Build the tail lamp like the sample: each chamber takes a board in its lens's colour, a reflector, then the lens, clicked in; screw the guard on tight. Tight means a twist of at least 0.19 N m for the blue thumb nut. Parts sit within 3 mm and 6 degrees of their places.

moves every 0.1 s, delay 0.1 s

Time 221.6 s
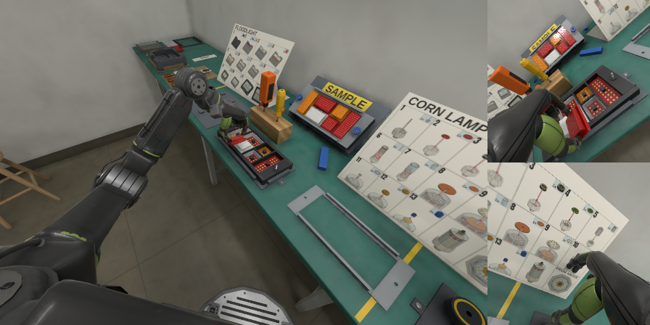C548 R627595273499600501592500539081t515499624i524595625m507595625r490540566l479539560e626583199 L494602372500600500413500451025t516481624i516428626m506455563r490457556l478459551e430593314 E512548

R521509468499519500500e488499473
R521508468499519500500e488497473
R521508468500519499500e486498475
R521508469500518499500e486502480
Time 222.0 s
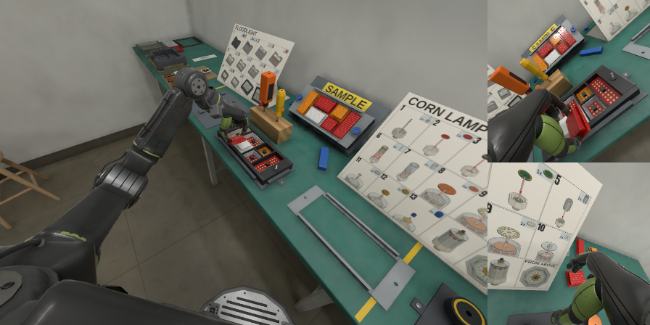C548 R637599259499600501599501512081t515499624i524595625m507595625r490540566l479539560e621583187 L494602372500600500413500451025t516481624i516428626m506455563r490457556l478459551e430593314 E512548

R521508469499518500500e487505485
R521508469499519500500e488507488
R520508469500519500500e488506489
R520508469500519500500e489504489
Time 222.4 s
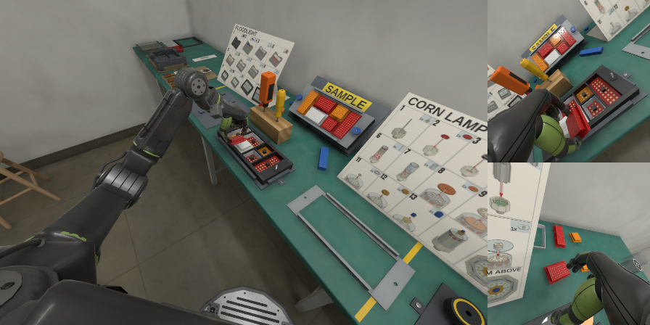C548 R647603246500600501599500484081t515499624i524595625m507595625r490540566l479539560e615585180 L494602372500600500413500451025t516481624i516428626m506455563r490457556l478459551e430593314 E512548

R520508469499518500500e491501490
R520508469499518500500e492500491
R520507469499519499500e493501492
R520507468500519500500e494500494
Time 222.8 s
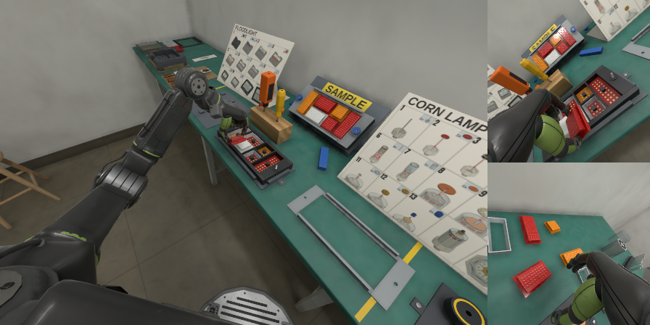C548 R657606232500600501590501457081t515499624i524595625m507595625r490540566l479539560e610586175 L494602372500600500413500451025t516481624i516428626m506455563r490457556l478459551e430593314 E512548

R519506467500519500500e495498493
R518504466499518500500e496496493
R516502465499518500500e497494493
R514502465500519500500e497493493
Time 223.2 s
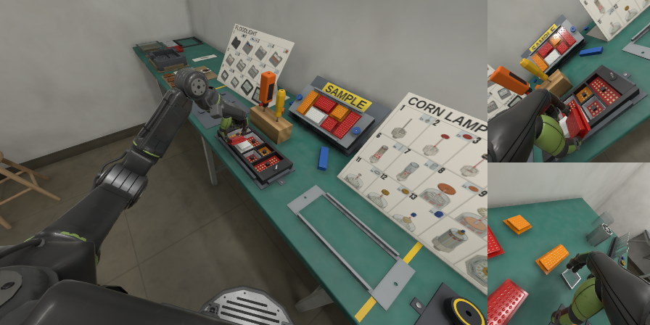C548 R665609218500600501575501434081t515499624i524595625m507595625r490540566l479539560e608585173 L494602372500600500413500451025t516481624i516428626m506455563r490457556l478459551e430593314 E512548

R512507467500519500500
R511512470499518500500
R507518481499515500500 Lt501483497i502519495
R503519492499512499500
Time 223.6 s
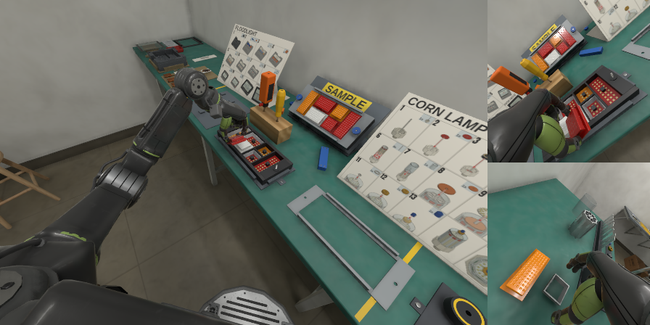C548 R671613203499600501553501415081t515499624i524595625m507595625r490540566l479539560e607584171 L494602372500600500413500451025t516481624i516428626m506455563r490457556l478459551e430593314 E512548

R500512499499507499500
hold
R499499500
R499499500
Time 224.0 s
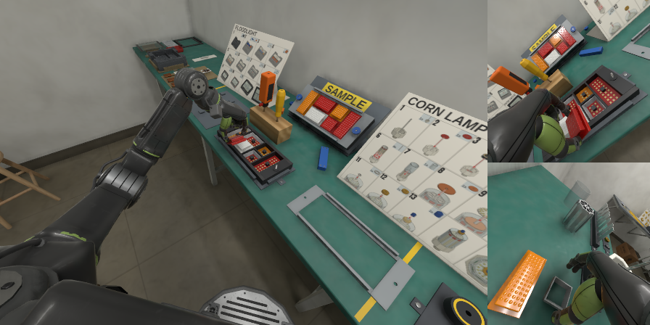C548 R672618201500600500543500410081t515499624i524595625m507595625r490540566l479539560e607586172 L494602372500600500413500451025t516482624i515428625m506455563r490457556l478459551e430593314 E512548

hold
hold
R498499501
hold
R498498501
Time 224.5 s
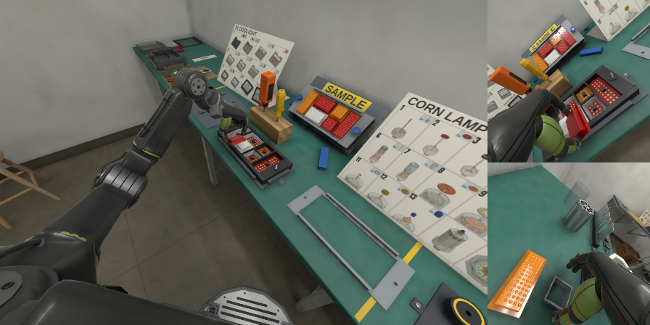C548 R672619201500600500543500410081t515499624i524595625m507595625r490540566l479539560e607586172 L494602372500600500413500451025t516482624i515428625m506455563r490457556l478459551e430593314 E512548

hold
hold
hold
R499503501t500505500i500494500m500495500e500498499
R498506501501500500500
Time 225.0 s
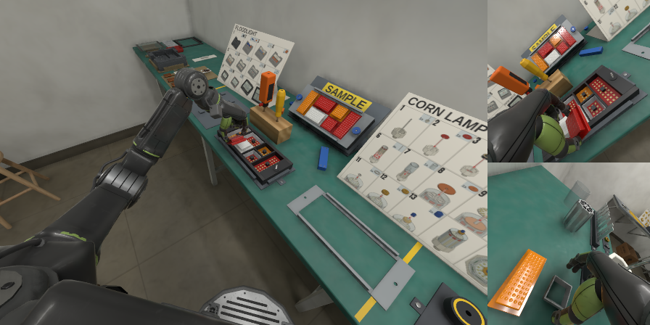C548 R672618201500600500543500410081t515499624i524595625m507595625r490540566l479539560e607586172 L494602372500600500413500451025t516482624i515428625m506455563r490457556l478459551e430593314 E512548

R497507501t500505500i500494500m500495500
R497507501t500502500i500498500m500499500
R498511500t500508500i499495500m500496500r500501499l500500499
R498514500t500504500i500497500m500498500r500501500
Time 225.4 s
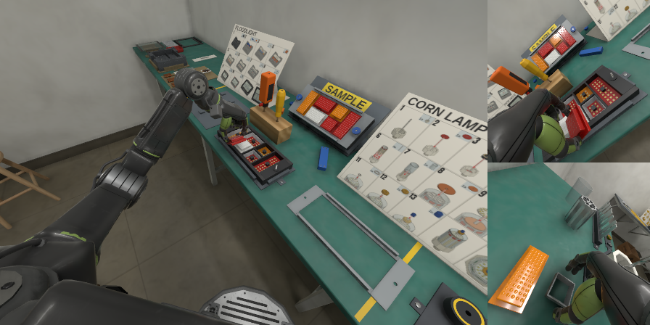C548 R671622202500600501543501410070t515504624i524588625m507590625r490540566l479539560e606587172 L494603372500600500413500451025t516482624i515428625m506455563r490457556l478459551e430593314 E512548

R499509500t500511500i500495500m500494500r500500498l501501498
Rt500498500i500502500m500499500r500500501l501500500
R499501500500500501500t500496500i500503500m500500501
Ri500504500r500500501l500500501
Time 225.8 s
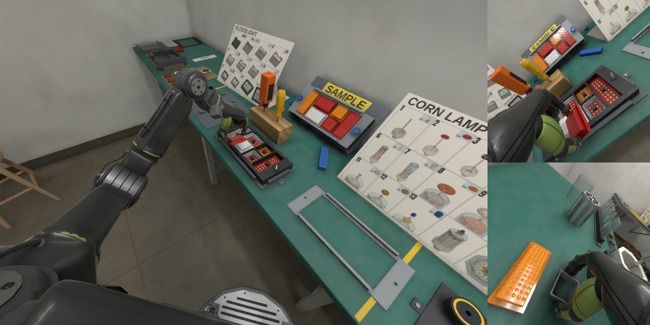C548 R671626202500600500543500410058t515512625i524584625m507587625r490540565l479539558e606588172 L494603372500600500413500451025t516482624i515428625m506455563r490457556l478459551e430593314 E512548

R499500501i500503500
R499498500
R499495500i500500501m499500501
Ri500499500
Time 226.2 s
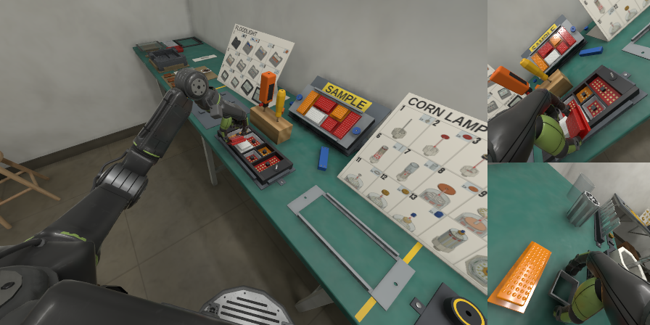C548 R671625202500600500543500410066t515507624i524588625m507587625r490540566l479539559e606588172 L494603372500600500413500451025t516482624i515428625m506455563r490457556l478459551e430593314 E512548

hold
R498498500
Rm501500499
Rt500506500i500494500m501494499 L500499502
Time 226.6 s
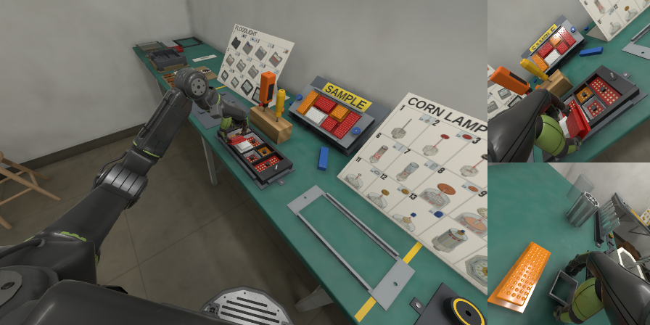C548 R671624202499600500543501410066t515506624i524587625m506588626r490540566l479539559e606588172 L494602372500600500413500451025t516482624i515428625m506455563r490457556l478459551e430593314 E512548

Rt500512500i500488500m500488500 L502498510500499500500t500485497i502517496
R500498500499500499500i500488500m500488500 L504496518500498500500t500486497i502516496
Rt500502500i500499500m500499500 L505495523500498500500t500487498i501515497
Rt500505499i500499500m500499499r500500498l500500499 L504495522500498499500i501514497
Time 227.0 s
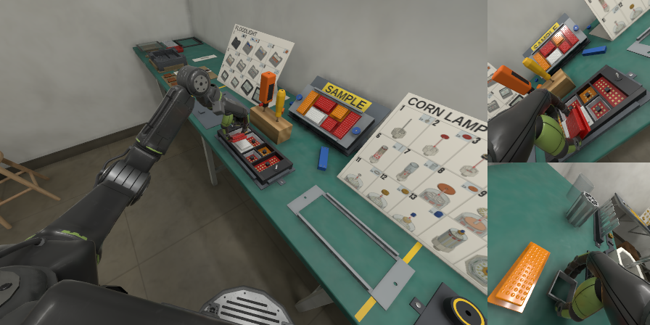C548 R671624202500600500543500410048t515515625i524577625m506578626r490540566l479539559e606588172 L495602376499600500413500450025t515482624i516428625m506455563r490457556l478459551e433591316 E512548

Rt501511499i500497500m500497499r500500497l500500497 L502496514t501487498
Rt501510499i499495500m500495499l501500497 Li502513497
Rt501511499i499492499m500493499r500500497 Lt501487498
R499497499500499500500m500492499r500500497l501501498
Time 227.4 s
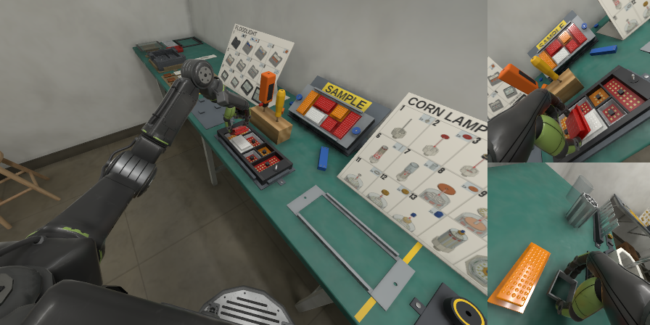C548 R671624202500600500543500410047t515517624i524578626m506578625r490540563l479539557e606588172 L496600382500600500414500448026t515482624i515428625m506455563r490457556l478459551e436587318 E512548

R499490499500495500500m500493499l500500498
R498481500500490500500t500512498r500500497l500500498e497491492
R497474504500485500500l500500498e497488490
R495471508501482500500r500501497l500501498e497490492
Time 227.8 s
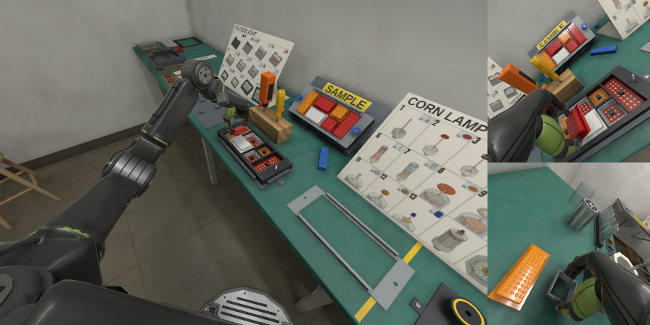C548 R671620202500600499550500413046t515516625i523577625m507577625r490540560l479539555e605586170 L496601382500600500414500448026t515482624i515428625m506455563r490457556l478459551e436587318 E512548

R492474514501482500500e497497495
R489480520500482499500e497507501
R487488525500482500500t501512498r499501498l500501498e499508503
R486492527500481500500
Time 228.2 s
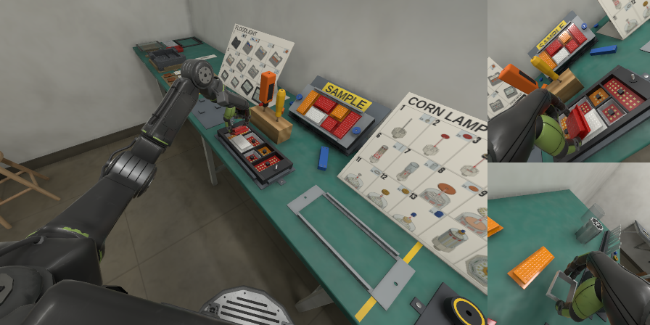C548 R668610208500600500571500430046t515516624i523577625m507577625r491541558l479540553e604585169 L496600382500600500414500448026t515482624i515428625m506455563r490457556l478459551e436587318 E512548

R486495528500481500500
R485496529500482500500i500494499r500502499
R485497529501482500500
R485497528501481500500
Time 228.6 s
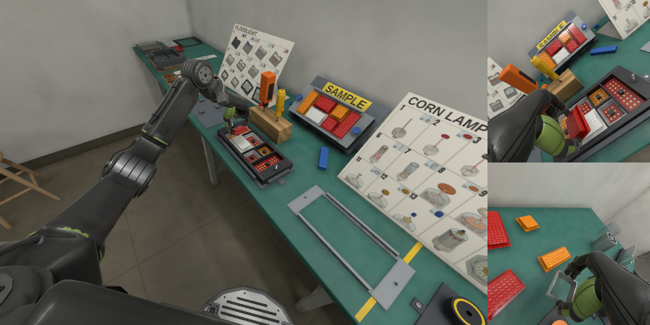C548 R662608220500600499588500452046t515516624i524577625m507577625r490542556l478541551e604585169 L496600382500600500414500448026t515482624i515428625m506455563r490457556l478459551e436587318 E512548

R484497527500481500500e502497500
R483497527500482500500e503498501
R483498526501482500500e501508506
R482498526501482500500e501511508
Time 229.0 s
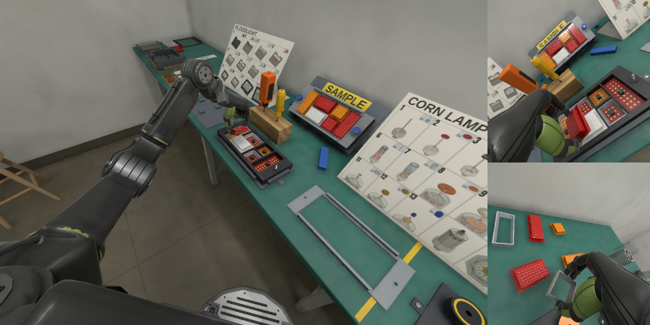C548 R655607232500600499598500479046t515516624i524576625m507577625r490543556l478541551e605585170 L496600382500600500414500448026t515482624i515428625m506455563r490457556l478459551e436587318 E512548

R481498526501482500500e502506506
R481498526500481500500
R481498525500481500500
R481497525501482500500
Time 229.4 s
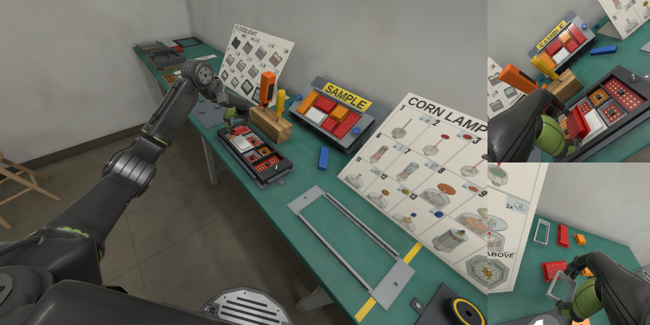C548 R648607243500600499600500507046t515516624i524576625m507577625r490543556l478541551e606588173 L496600382500600500414500448026t515482624i515428625m506455563r490457556l478459551e436587318 E512548

R481496525501482500500
R480496525500482500500
R480496525500482500500
R481496525501481500500
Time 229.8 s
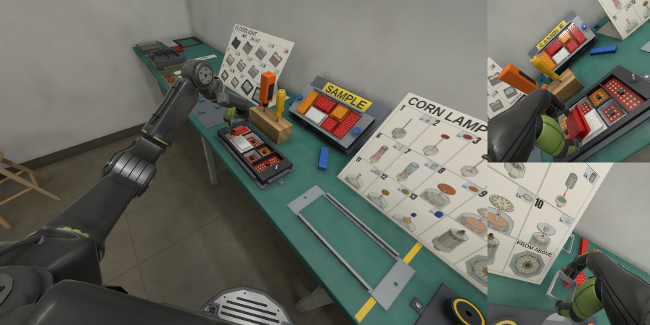C548 R639606254500600499594500534046t515516624i524576625m507577625r490543556l478541551e610587175 L496600382500600500414500448026t515482624i515428625m506455563r490457556l478459551e436587318 E512548

R481496525501481500500e509502511
R481496525501482500500e510503514
R481495525500482500500e512498514
R481495525500482500500
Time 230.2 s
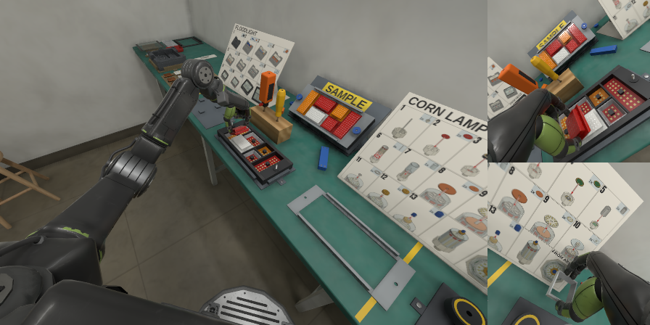C548 R631605265500600500581500558046t515516624i524576625m507577625r490543556l478541551e614586180 L496600382500600500414500448026t515482624i515428625m506455563r490457556l478459551e436587318 E512548

R480496525501482500500 Lt502488498i501512497
R480496525501481500500
R481495525501481500500
R481496525501482500500
